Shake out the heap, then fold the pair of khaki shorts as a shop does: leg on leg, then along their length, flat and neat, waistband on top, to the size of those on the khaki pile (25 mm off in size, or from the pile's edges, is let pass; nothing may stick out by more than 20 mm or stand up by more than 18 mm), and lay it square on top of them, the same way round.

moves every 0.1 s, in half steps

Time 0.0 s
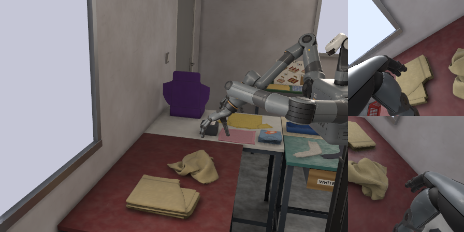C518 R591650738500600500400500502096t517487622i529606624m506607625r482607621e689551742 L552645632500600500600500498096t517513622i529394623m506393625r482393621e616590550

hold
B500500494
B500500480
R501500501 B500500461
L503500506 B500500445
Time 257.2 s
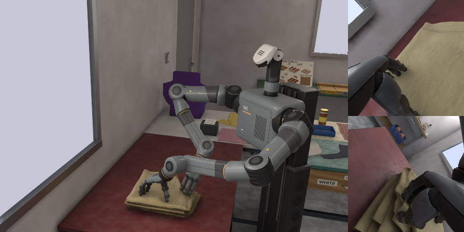C518 R524709609465594501472490404025t516526623i525568625m506568624r486563621e510616698 L486707596498600502582502443096t518511622i529394623m506393625r482393621e580641532

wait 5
Lm500501499
hold
hold
Lm500501500
hold
Lm500501501
hold
hold
hold
hold
R497506503
hold
R499508501
hold
Lt500499501m500500501
hold
hold
Lt500499500
Lm500500499
hold
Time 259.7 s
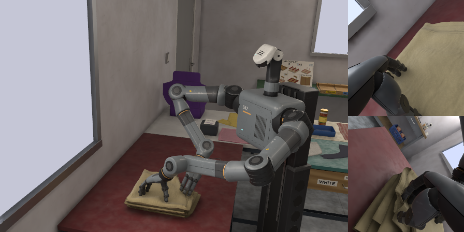C518 R524709609465594501472490404026t516526623i525568625m506568624r486562621e510616698 L486707596498600502582502443096t517508622i529394623m506393625r482393621e580641532

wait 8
Lt501499500
hold
L500504500
L500506500
hold
L497506500t500499501
hold
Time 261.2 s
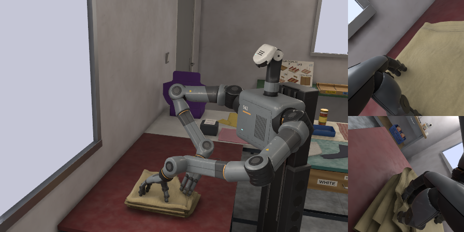C518 R524709609465594501472490404026t516526623i525568625m506568624r486562621e510616698 L486708596498600502582502443096t518509622i529394623m506393624r482393621e580641532

hold
Lm500500501
Lt499499500
L499506499
L500506497
L499506496
L497506494
L499506493
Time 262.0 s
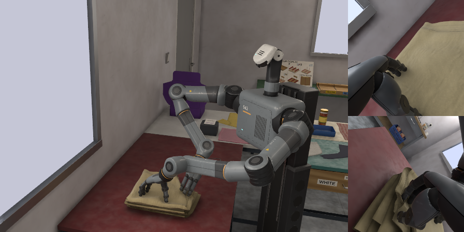C518 R524709609465594501472490404026t516526623i525568625m506568624r486562621e510616698 L486708596498600502582502443096t518508622i529394623m506393625r482393621e580641532

L497506491m500500499
L497508491
L497506491
L497506491
L496506490
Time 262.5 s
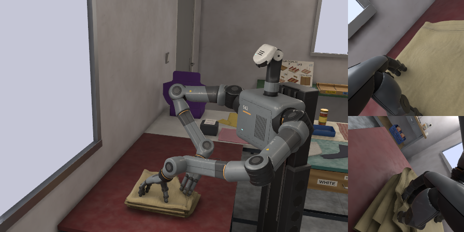C518 R524709609465594501472490404026t516526623i525568625m506568624r486562621e510616698 L486708595499600502582502443096t519508623i529394623m506392624r482393621e580641532

Lt497500499
hold
Lm500501501
Lt497499501
Lm500502501
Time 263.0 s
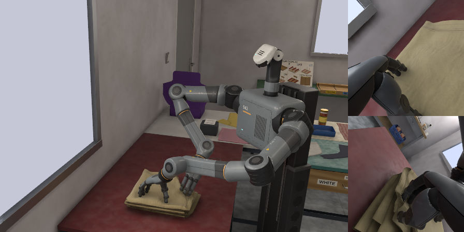C518 R524709609465594501473490404026t516526623i525568625m506568624r486562621e510616698 L485708595499600502582502443096t518508622i529393623m506392625r482393621e580641532

hold
hold
L499508493t496500499
hold
hold
hold
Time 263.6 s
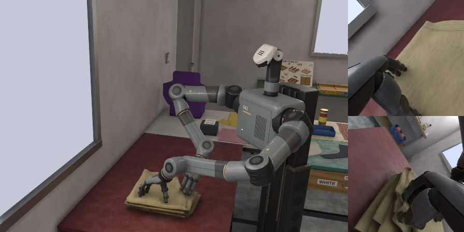C518 R524709609465594501473490404026t516526623i525568625m506568624r486562621e510616698 L485708594498600502582502444096t517508622i529393623m506393624r482393621e580641532

Lt497499500
hold
hold
Lm500502500
Lt498499500
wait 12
Lt499499501
hold
hold
Lt498500500m500502501
Lt498500499
hold
hold
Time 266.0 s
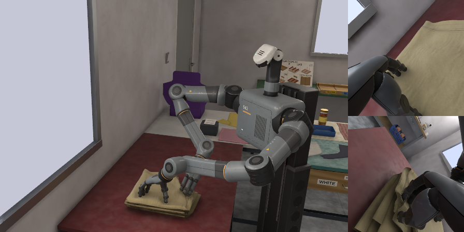C518 R524709609465594501473490404026t516526623i525568625m506568624r486562621e510616698 L485708594499600502582502443096t518508622i529393623m506393625r482393621e580641532

hold
hold
Lm500502500
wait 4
Lt497499500
hold
L499506493
L497506491
L496508490
L496506490
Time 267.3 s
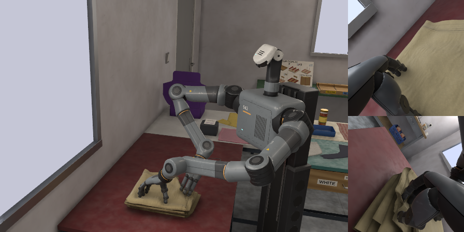C518 R524709609465594501473490404026t516526623i525568625m506568624r486562621e510616698 L485708594498600502582503443096t517508622i529394623m506393624r482393621e580641532

L497506491
L497506491
L497506491
L497508489t499500500
hold
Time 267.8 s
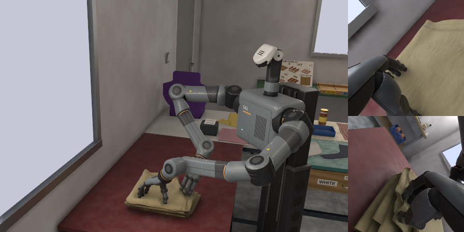C518 R524709609465594501473490404026t516526623i525568625m506568624r486562621e510616698 L485708593498600502582503443096t517508622i529393623m506393624r482393621e580641532

L497506491m500501500
hold
hold
hold
Lm500501501
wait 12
Lm500500499
hold
hold
hold
hold
Lm500501501
hold
hold
hold
hold
hold
hold
hold
Lt499500500
hold
hold
hold
hold
hold
hold
hold
L499506493
L497506491
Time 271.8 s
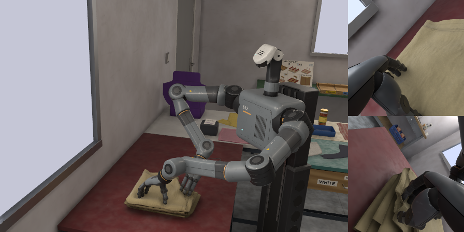C518 R524709609465594501473490404026t516526623i525568625m506568624r486562621e510616698 L485708592498600502582503443096t518508622i529393623m506393624r482393621e581641531

L499508490
L499506490t498500500m500501501
L497506489
hold
L497508489
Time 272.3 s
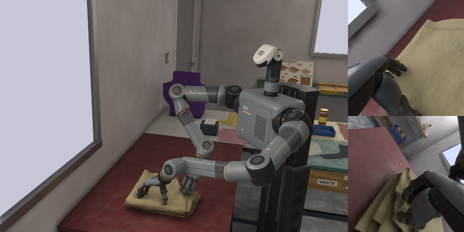C518 R524709609465594501473490404026t516526623i525568625m506568624r486562621e510616698 L484708591498600502582503443096t518508622i529393623m506392625r482393621e581640531

L497506489
L497506489499498499500
L497508489m500502500r500499500
L497508489
L497506489
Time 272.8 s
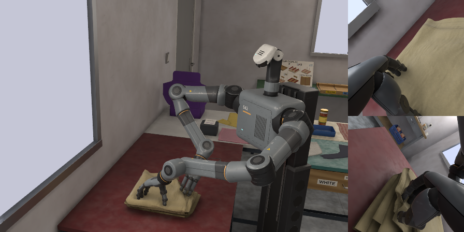C518 R524709609465594501473490404026t516526623i525568625m506568624r486562621e510616698 L484708590498600502582503443096t517508622i529393623m506392625r482392621e581640531

hold
Lm500503500
Lr500501500
hold
Lr500501501
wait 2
Lr500501500
Lt499500500
hold
Lt500499500m500503501
Lt500499500
Lt500500501
Lt499500500
Lt499500500
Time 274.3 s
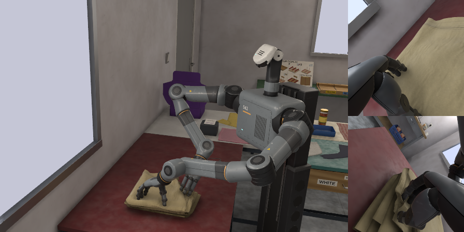C518 R524709609465594501473490404026t516526623i525568625m506568624r486562621e510616698 L484708589498600502582503443096t517508622i529393623m506393624r482393621e581640531

Lt500500499
hold
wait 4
L500494497m500502501
L499486496
L499482496497498500500
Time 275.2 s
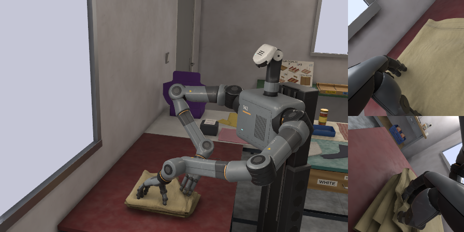C518 R524709609465594501473490404026t516526623i525568625m506568624r486562621e510616698 L484707589499600502583502444096t518508621i529393623m506394625r482393621e581639530

L500476500t499503500
L501464507t499504500m500499499
R499506504 L501454513m500498499
L503450514t500502500
L503452514
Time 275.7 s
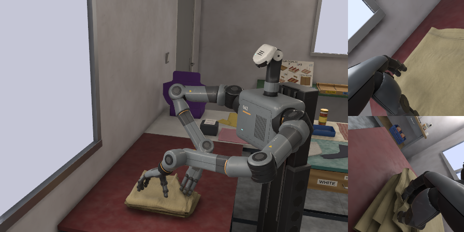C518 R524709609465594501473490404026t516526623i525568625m506568624r486562621e510616698 L485696590498600501583502444096t517512622i529393623m506393625r482393621e581636529

L501470510
R499508504
L499500499
hold
hold
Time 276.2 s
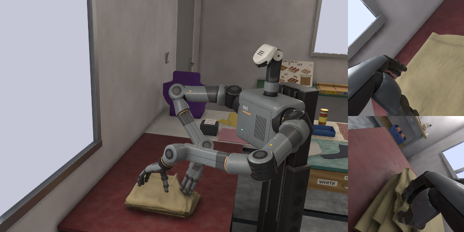C518 R524709609465594501473490404026t516526623i525568625m506568624r486562621e510616698 L485692592498600501583502444096t517513622i529393623m506393624r482393621e581634528

hold
hold
L499502501
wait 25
L501518513
L502536526500502500500
L504544533
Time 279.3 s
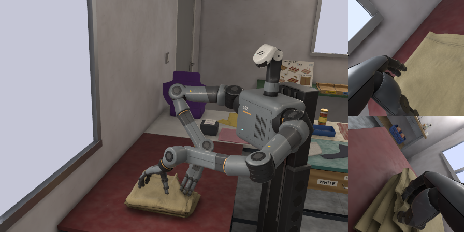C518 R524709609465594501473490404026t516526623i525568625m506568624r486562621e510616698 L485697595498600501583502444096t517513622i529393623m506393624r482393621e580636530

L504540530
L502534520
L500528508
L500524503e499504504
L501520501
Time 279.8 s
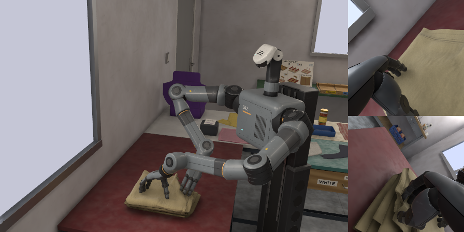C518 R524709609465594501473490404026t516526623i525568625m506568624r486562621e510616698 L486706599498600501582502443096t517513622i529393623m506393624r482393621e579641533

L499512501
hold
hold
L500500500
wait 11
L500504500
L500508500
